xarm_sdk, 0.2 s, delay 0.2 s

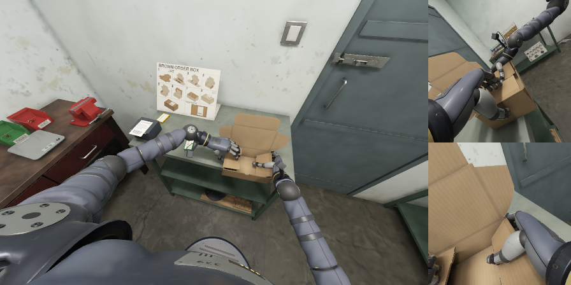R 570 -104 879, 50 71 -50, 83 -56 2, 82, tips 14 -3 124, 21 94 125, 4 94 125, -12 95 121, -28 96 107. L 505 45 909, 2 -48 -87, -4 87 -48, 57, tips 14 -7 124, 21 -79 125, 4 -80 126, -12 -80 121, -27 -81 109. Base. Head 15 50. Camera 124 20 1473, 62 17 -77, 26 -97 0
right.set_servo_cartesian([570.5, -103.6, 878.7, 177.9, -60.1, 57.5])
right.set_gripper_position(722)
right.move_thumb(14.4, -2.5, 124.4)
right.move_index(21.1, 94.2, 125.1)
right.move_middle(4.3, 93.9, 125.0)
right.move_ring(-12.3, 95.0, 121.4)
right.move_little(-28.0, 96.1, 106.6)
left.set_servo_cartesian([504.9, 44.7, 908.7, -151.0, 0.0, -177.5])
left.set_gripper_position(509)
left.move_thumb(14.5, -7.1, 124.1)
left.move_index(21.1, -79.3, 125.4)
left.move_middle(4.1, -79.9, 125.6)
left.move_ring(-12.4, -80.2, 121.5)
left.move_little(-27.2, -81.1, 109.1)
base.move(0.0, 0.0, 0.0)
head.move(15.0, 50.0)

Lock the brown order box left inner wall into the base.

right.set_servo_cartesian([570.4, -101.9, 877.8, 177.4, -60.5, 58.1])
right.set_gripper_position(691)
right.move_thumb(14.4, -0.5, 124.4)
right.move_index(21.0, 91.8, 126.3)
right.move_middle(4.3, 94.1, 125.0)
right.move_ring(-12.2, 94.4, 121.3)
right.move_little(-27.9, 96.1, 106.6)
left.set_servo_cartesian([503.1, 45.7, 891.6, -167.6, 0.1, -177.5])
left.set_gripper_position(466)
left.move_thumb(13.8, -8.9, 124.5)
left.move_index(21.1, -72.0, 125.4)
left.move_middle(4.1, -78.6, 125.5)
left.move_ring(-12.4, -72.8, 121.5)
left.move_little(-27.2, -74.0, 109.1)
